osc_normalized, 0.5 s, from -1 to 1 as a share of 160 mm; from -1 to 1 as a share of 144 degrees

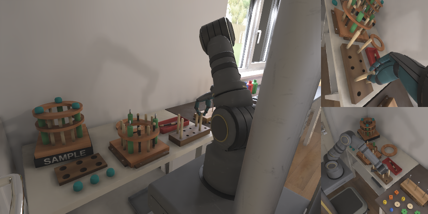R 369 -273 123, 0 -1 -100, 83 56 0, 8, tips 12 29 105, 19 51 105, 4 48 104. Base. Camera -122 392 442, 73 -60 -34, -62 -78 3

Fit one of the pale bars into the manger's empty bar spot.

[0.000, 0.000, 0.000, 0.000, 0.000, 0.000, 1.00, 0.000, 0.027, -0.005, 0.000, 0.000, 0.000, 0.002, -0.020, -0.006, 0.000, 0.000, 0.000]
